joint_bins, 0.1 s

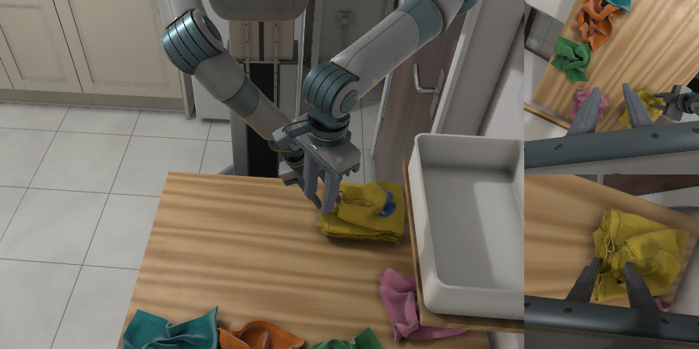R joints 90 -15 -146 92 40 -12 -25, 460 197 72, 1 46 -89, 3 89 46, 45. L joints 106 20 -111 69 109 -81 -8, 735 142 406, -1 0 -100, -80 -60 1, 40. Torso joints 873. Base. Camera 1392 65 1184, -68 -3 -74, -4 100 -1

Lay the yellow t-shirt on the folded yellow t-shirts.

135 123 127 128 166 129 98 97 128 128 128 128 128 128 128 81 129 128 128 128
